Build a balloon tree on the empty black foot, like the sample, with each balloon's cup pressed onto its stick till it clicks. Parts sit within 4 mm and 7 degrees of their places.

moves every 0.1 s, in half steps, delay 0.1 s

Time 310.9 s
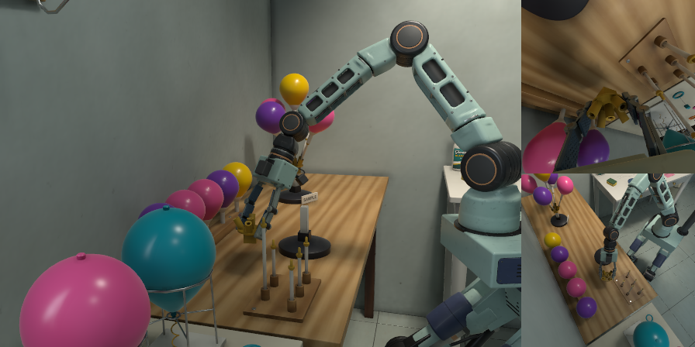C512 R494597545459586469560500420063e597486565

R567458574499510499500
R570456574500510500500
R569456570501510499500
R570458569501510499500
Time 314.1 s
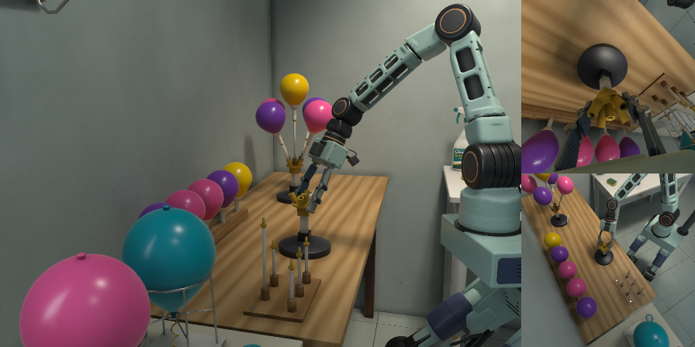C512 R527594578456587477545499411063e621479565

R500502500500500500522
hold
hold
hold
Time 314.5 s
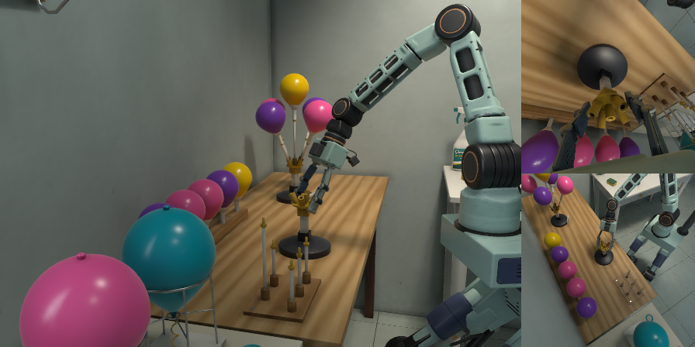C512 R528595578456587477545499411086e621479565

R501496501
R511478506
R522454512
R533432519500504500500
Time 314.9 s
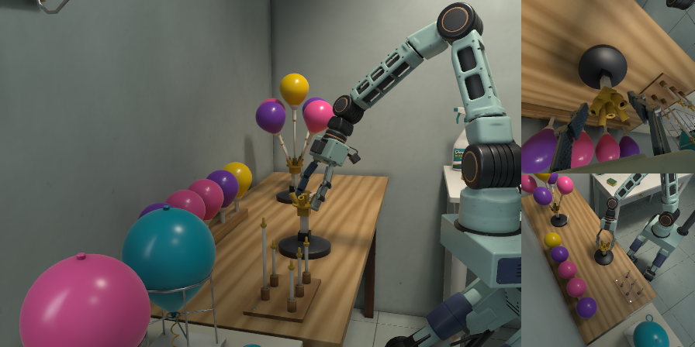C512 R530590580456587478545500410086e624477561

R532422520500508503500
R489428512500518508500
R439446504501528513500
R408468497502532514500
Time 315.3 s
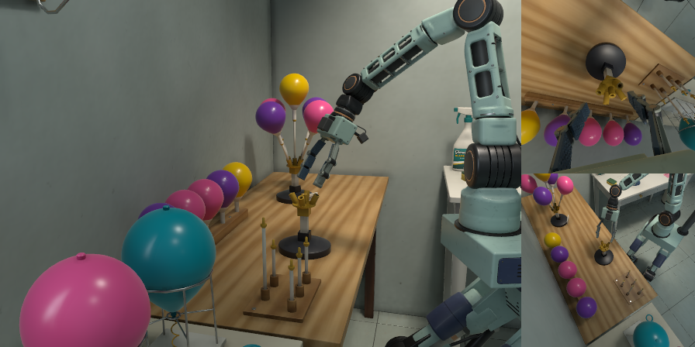C512 R528575583449584485532502405086e626472549

R403486494503532516500
R401508489503534519500
R407524484503534519500
R416538482502534517500
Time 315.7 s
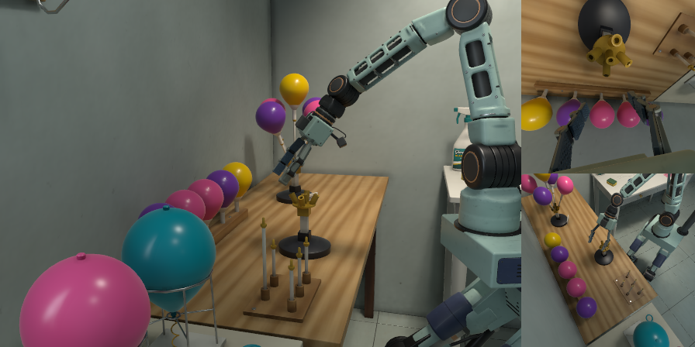C512 R509575581439579499511507401086e621473550

R425548479502532517500
R433558477503532519500
R438564476502532520500
R439568483502532520500
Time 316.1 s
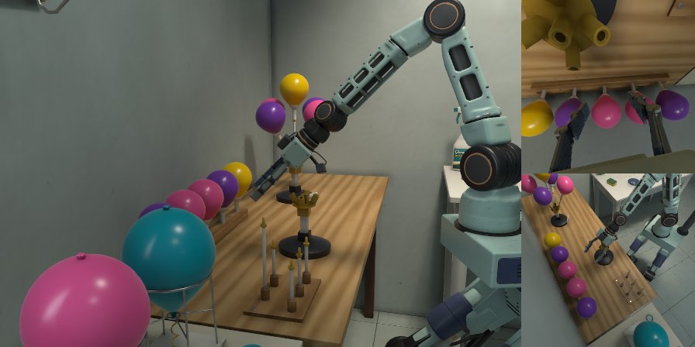C512 R492587576430569518483508402086e604478553

R442570493502534517500
R442566501502534517500
R439564510503532519500
R439558522503532519500
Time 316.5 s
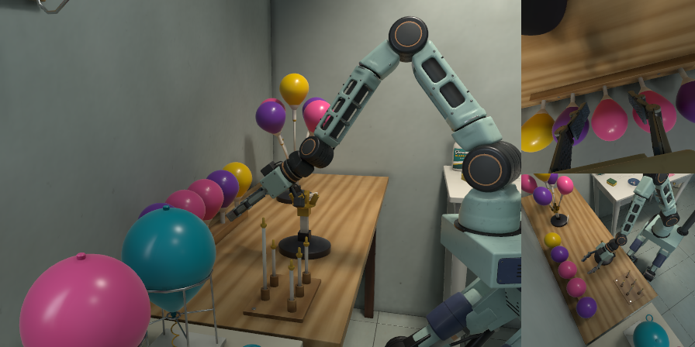C512 R479601576428559536459505409086e583490559

R439554528503532519500
R446548533505530517500
R456540532505526514500
R473524521504516510500
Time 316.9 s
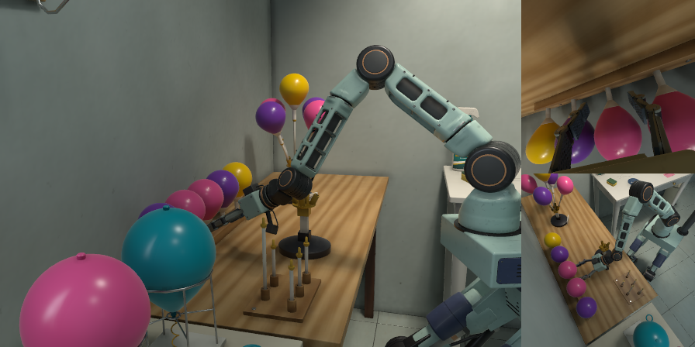C512 R467611583431549553439501421086e566506560

hold
R499502501
hold
R499502501500500500460
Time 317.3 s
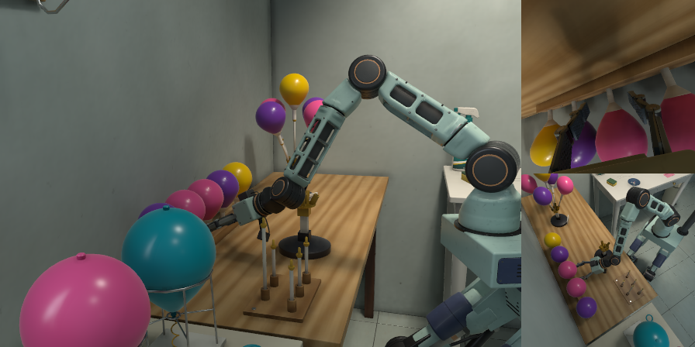C512 R465612584432547555437501422086e564508560

R487506506499500501460e497512511
R471514513499500501460
R468520518499500501461
R472518517
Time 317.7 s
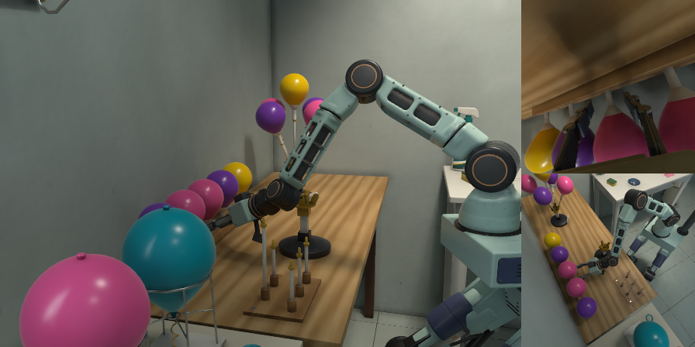C512 R461615586431547555437500422053e562513562

R476514519
R481512515
R488508508
R497504503
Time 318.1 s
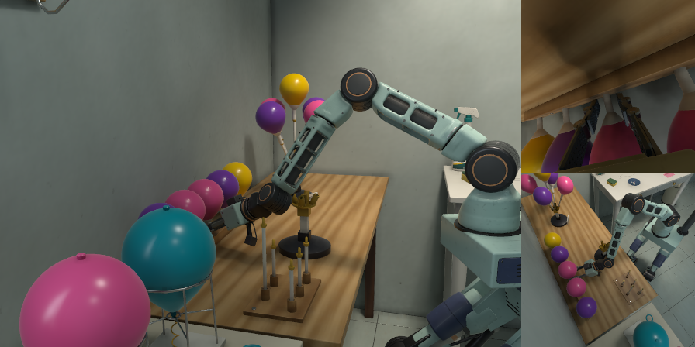C512 R457617589431547555437499422040e560517563

hold
hold
R500498500500498500460
hold
R500500500500500500500
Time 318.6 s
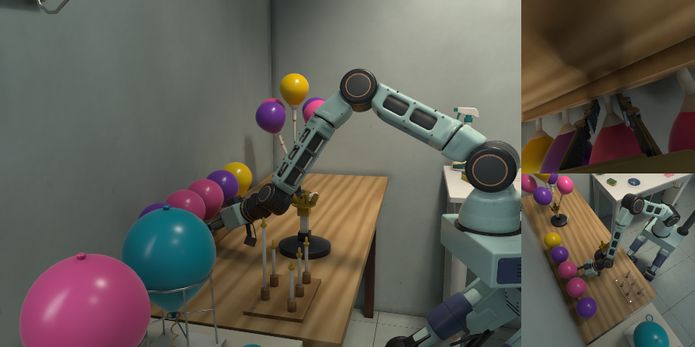C512 R457617590431547555438499422038e560516563

hold
hold
hold
R500498500
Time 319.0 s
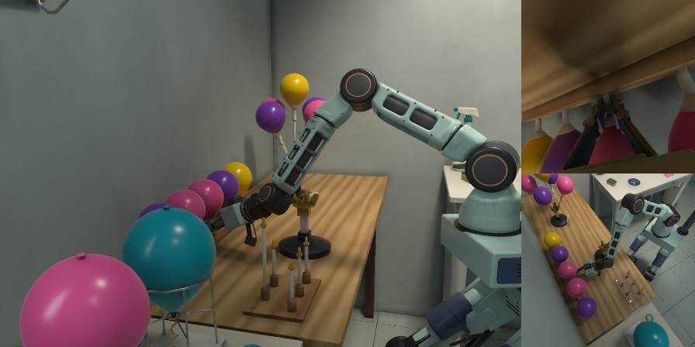C512 R457617590431547555438499422014e560517563

R500480500
R501454499
R520438490497502497500e532446490
R544438477496504496500
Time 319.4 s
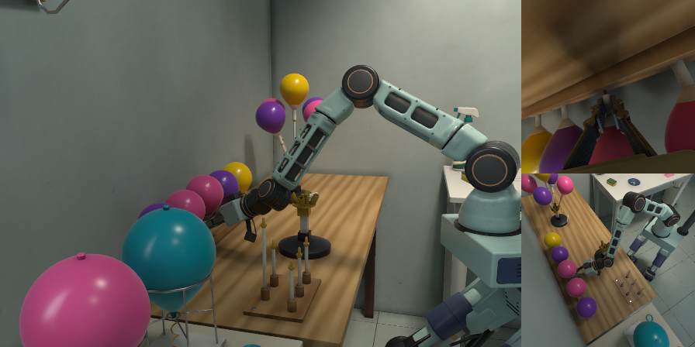C512 R457612590431547555438499422013e562513562

R563446465496504496500
R576462453496504493500
R579472447496504493500
R578478437496504493500
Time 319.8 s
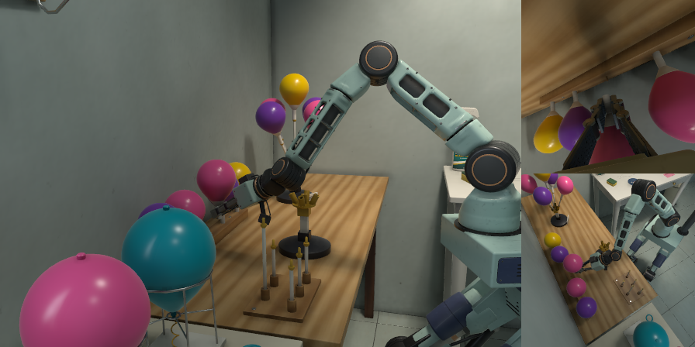C512 R471600581434552555436499423013e574495555

R576482432495504494500e539456465
R572484427496506496500e534462466
R569484424496506496500
R566484421499504496500
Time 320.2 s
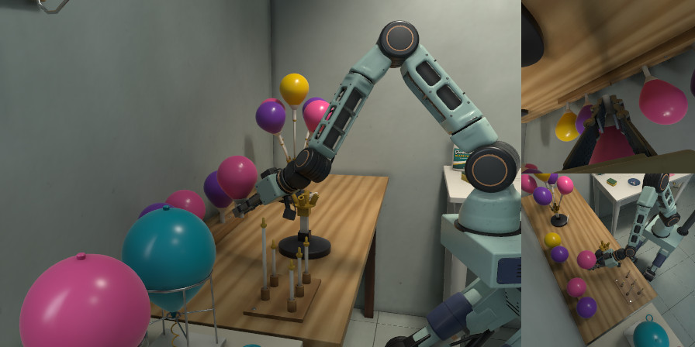C512 R487596566438556555434499425013e582486547

R565486420500504497500
R562486420499506499500
R561486418500506500500
R562488417501506501500e506490462
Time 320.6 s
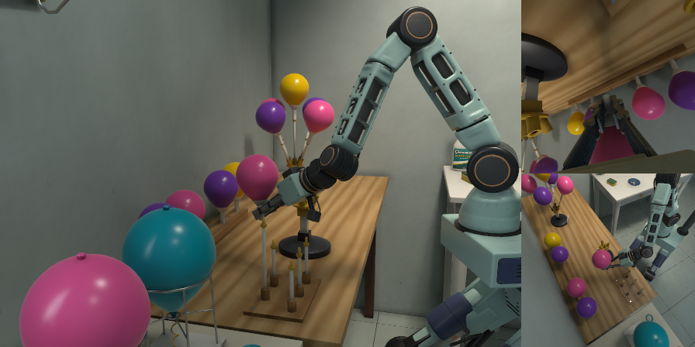C512 R501592549440557556431499428013e587481537

R561490418504506502500
R561490418506506503500
R559490417505506506500
R558492421505506506500
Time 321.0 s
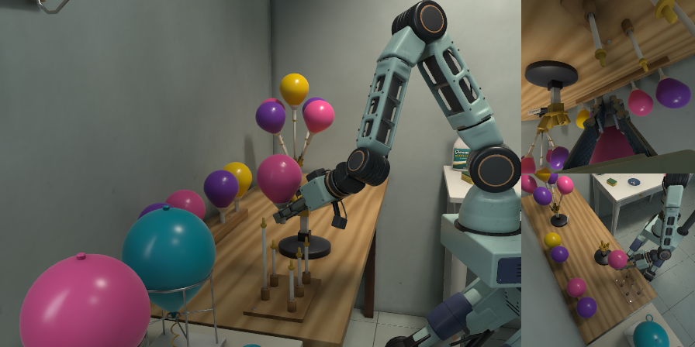C512 R512590534441554560429500430013e586480531

R550500433507506505500
R540508445507504505500
R521508467
hold
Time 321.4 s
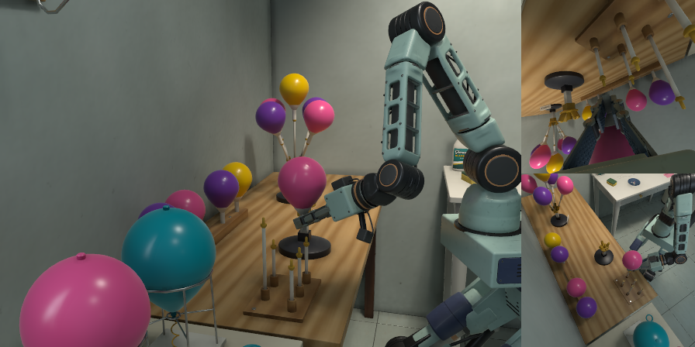C512 R523590519441548565426500432013e580484520

hold
hold
hold
R500504500501500501500
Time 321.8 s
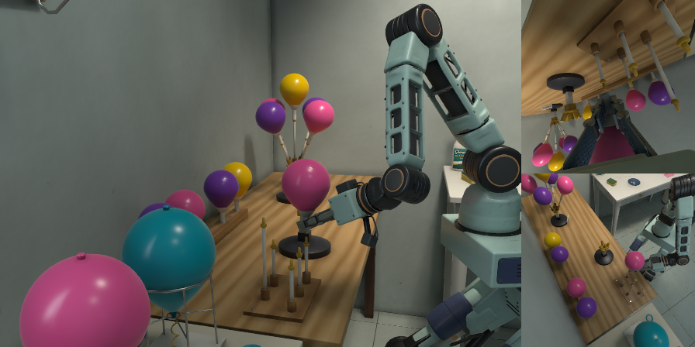C512 R524590518441548565426500432013e580484520

R499508501
R499512501e483512502
R499512501
R500512500499500501500
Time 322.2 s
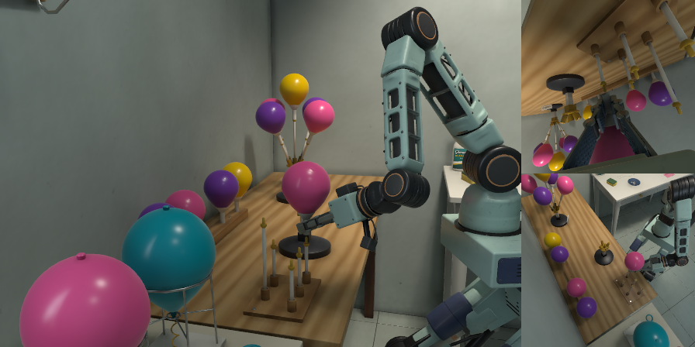C512 R523592518441547565426500433013e577486520

R500510500
R500510500
R500510500
R500512500
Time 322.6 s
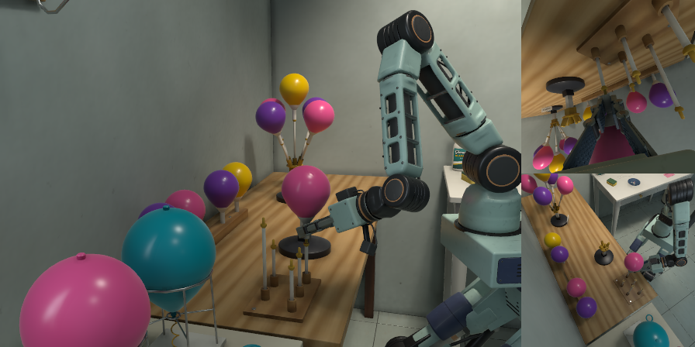C512 R523594518440547565426499433013e575487520

R500512500
R500510500
R500510500
R500510500
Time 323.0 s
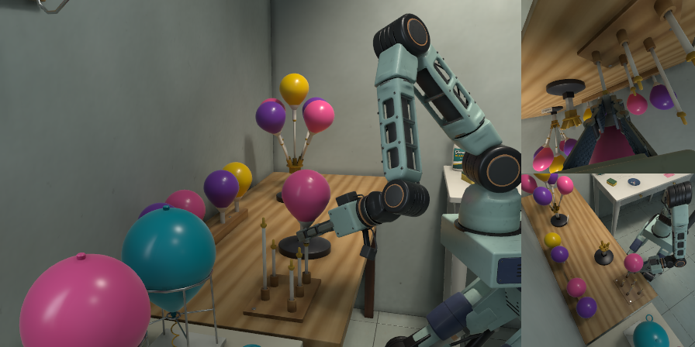C512 R523596518440547565426499433013e573489519

R500514500
R500518500
R499522501
R499528501
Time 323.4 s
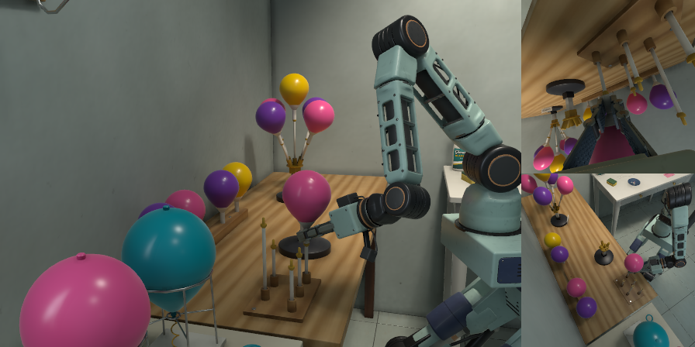C512 R523596518440546565426499433013e572490519

R499532501
R499534501
R499536501
R497504500499500499500
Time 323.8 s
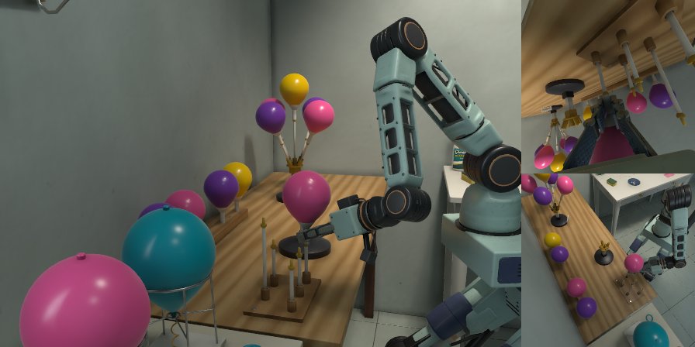C512 R523597518439544566426499433013e571491518

R499502501496500496500
hold
hold
hold
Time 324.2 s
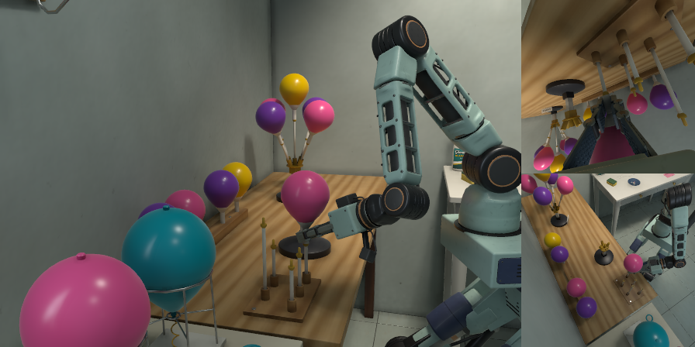C512 R523597518440546565426499433013e573490518

hold
R500476500499500499500
R500450503500500497500
R492430518504504496500
R480430537510510493500e546468524
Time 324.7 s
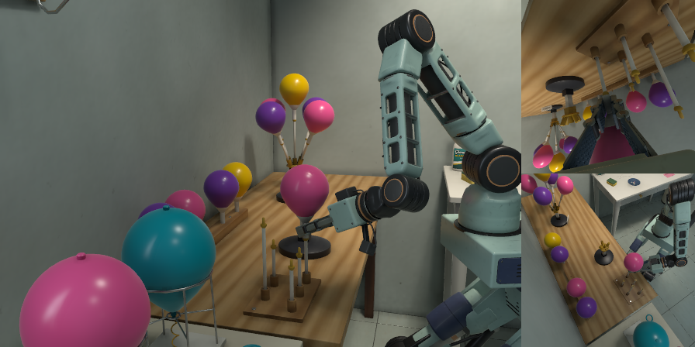C512 R523590519441547566426500433013e581483521

R466438558511514488500
R458452573509514486500
R455462581504512483500
R456464583498512480500
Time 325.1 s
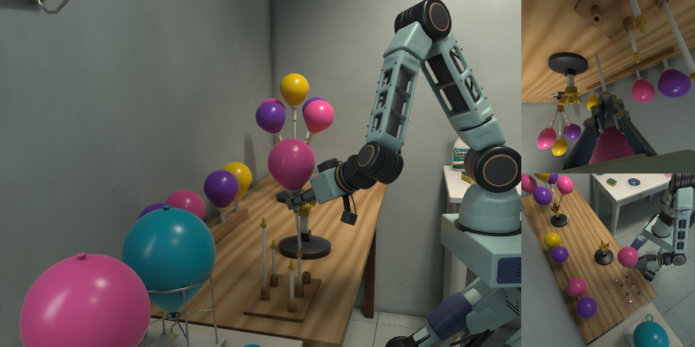C512 R515577532452548574420512441013e588479527

R462462586494512478500
R469460585491510478500
R473458589491510478500
R477458588490510480500e514498533
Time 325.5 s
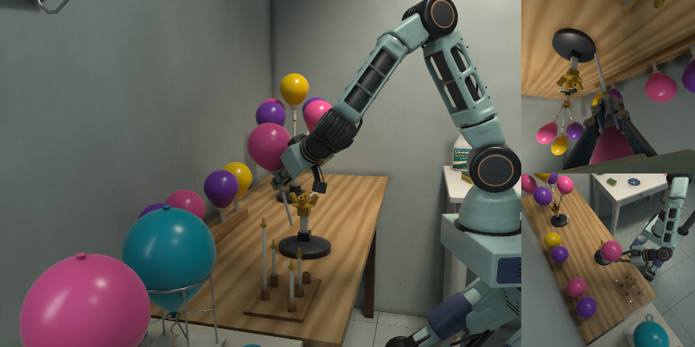C512 R508569551468558575418522447013e594477533

R480456585490508482500e510500534
R484456587491508484500
R489462586494506487500
R492470583495506491500
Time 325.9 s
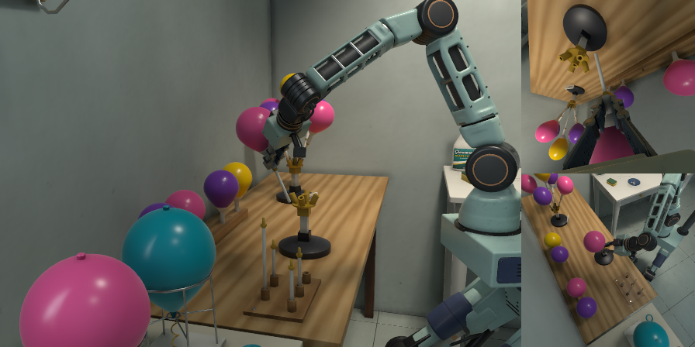C512 R504559570482568571418529451013e595477540

R501488569497504494500
R508508547499502496500
R509510525
R504504507500500500500
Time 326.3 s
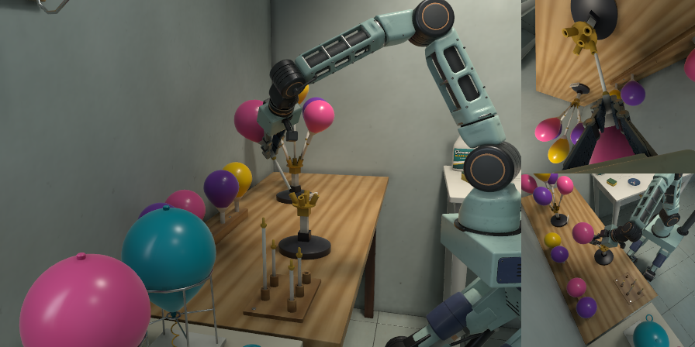C512 R504558583487570570418532452013e596478543

hold
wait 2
R500502500
R499506501501500501500
R500510503503498503500
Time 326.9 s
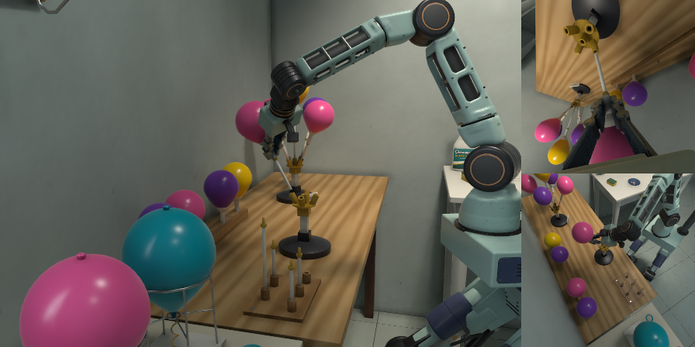C512 R504558584486570570418532452013e596478544

R501512501
R504510502
R504508499
R504508499
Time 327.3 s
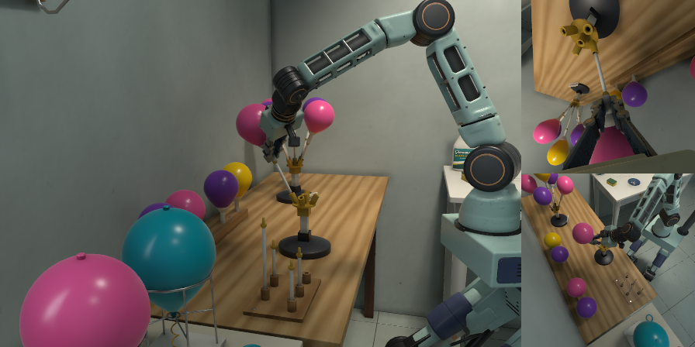C512 R505561584485569570418531452013e596478543

R504508499
R504510499
R506510497
R504510499
